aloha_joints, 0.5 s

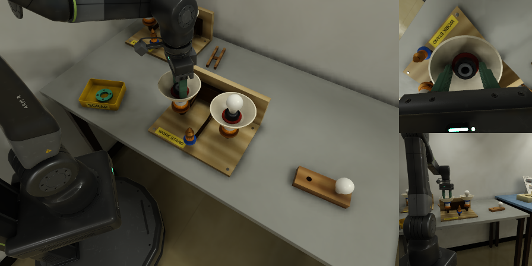R joints -26 15 93 0 72 -155, 440 113 158, 0 0 -100, -1 100 0, 50. Torso joints 294. Camera 320 -379 661, 20 53 -83, 95 -32 2
[-0.453, 0.264, 1.626, 0.000, 1.252, -2.702, 0.45, 0.294]

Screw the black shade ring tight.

[-0.455, 0.263, 1.630, -0.002, 1.247, -2.880, 0.27, 0.294]
